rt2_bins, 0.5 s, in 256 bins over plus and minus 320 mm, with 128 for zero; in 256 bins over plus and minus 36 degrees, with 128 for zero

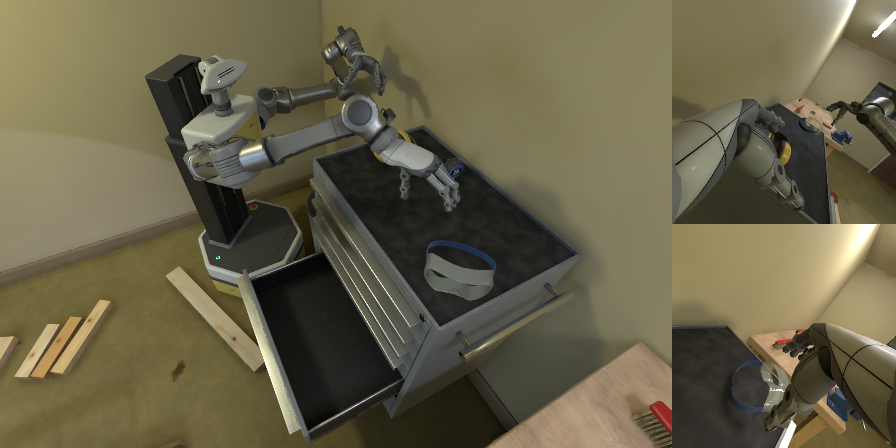R 848 -383 1147, 37 -6 -93, 87 -33 37, 102, tips 9 -8 133, 25 110 135, 6 111 135, -11 111 131. L 562 85 1142, 0 -92 -40, -99 4 -10, 104, tips 9 10 133, 25 -112 135, 7 -113 135, -11 -113 131. Camera 825 -960 1660, -21 63 -75, 95 32 0

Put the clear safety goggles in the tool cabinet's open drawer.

0 136 126 101 132 126 129 96 129 135 128 128 121 128 128 121 128 128 121 128 128 128 128 128 128 128 0 128 128 128 128 128 128 128 128 128 128 128 128
